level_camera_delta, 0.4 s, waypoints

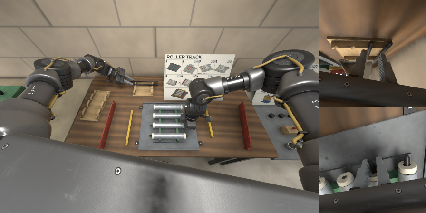R 152 613 261, 0 100 0, -1 0 -100, 16. L -212 608 610, 71 69 12, 3 -20 98, 26. Base. Head 10 57. Camera 662, 0 84 54, 100 0 0

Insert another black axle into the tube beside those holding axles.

R500500500 L500526496500500500500 B500500500
